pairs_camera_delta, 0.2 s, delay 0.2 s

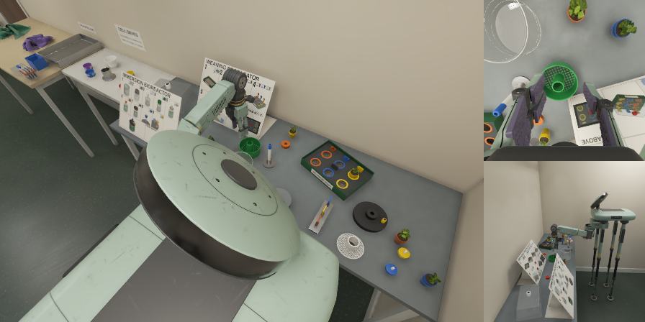R -13 -140 1106, 5 63 78, -59 -61 53, 56. Base. Camera 1736, -5 -63 -78

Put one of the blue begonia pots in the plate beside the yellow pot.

position x=-92 y=-11 z=+38 rotation rx=+0.2 ry=-0.3 rz=+0.2 | base forward=+0 left=+0 turn_left=+0.0
